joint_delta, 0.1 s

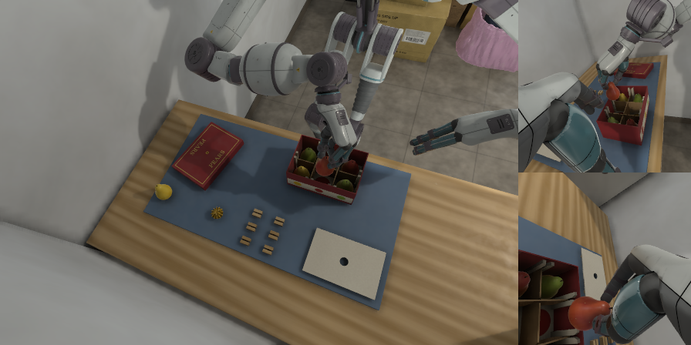R joints 75 20 -76 126 24 -84 21, 536 161 198, 41 -13 -90, 44 90 7, 10, tips 22 37 153, 23 79 154, 9 56 78. L joints -7 50 44 129 104 -86 -21, 385 402 274, -9 -33 -94, -72 68 -17, 119, tips 21 14 152, 30 -130 154, 6 -130 154. Torso joints 510. Base. Camera 930 300 965, -30 -34 -89, -55 83 -13

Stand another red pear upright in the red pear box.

R495500496497497507497490t501513496i502488497m500500500 L500499500499500500499500t500500500i500500500m500500500 B500500500
